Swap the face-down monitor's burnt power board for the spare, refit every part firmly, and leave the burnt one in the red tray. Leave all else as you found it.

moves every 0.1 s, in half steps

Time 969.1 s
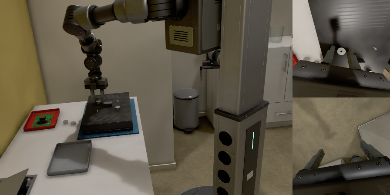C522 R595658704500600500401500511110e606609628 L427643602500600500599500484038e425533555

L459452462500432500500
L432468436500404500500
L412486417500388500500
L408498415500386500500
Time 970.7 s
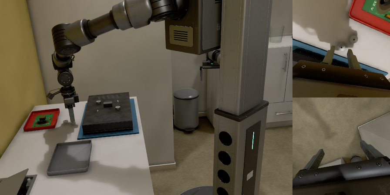C522 R595658704500600500401500511110e606609628 L398653574500600500471500596038e420547529

L501532502500426500500
L503538501500404500500
L501532502500404500500
L501520497500436500500
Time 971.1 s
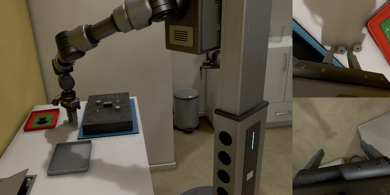C522 R595658704500600500401500511110e606609628 L398659574500600500425500566038e423555530

L500508500500472500500
L500500500
hold
hold
L500500500500500500482
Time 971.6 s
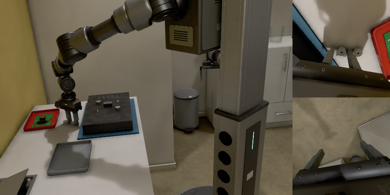C522 R595658704500600500401500511110e606609628 L398660574500600500417500556038e423556531

hold
hold
hold
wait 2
L500486500500496500500
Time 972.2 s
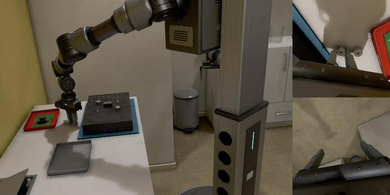C522 R595658704500600500401500511110e606609628 L398660574500600500417500556024e423556531

L500460500500488500500
L501428502500474500500
L506404503500458500500
L524400514500450500500e479452475
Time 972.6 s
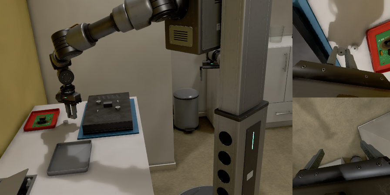C522 R595658704500600500401500511110e606609628 L399649575499600500410499543024e420550525

L552412530499446498500e486460492
L581442547499446498500e495474519
L597472559499446498500e503486540
L607492563499448498500e507486556
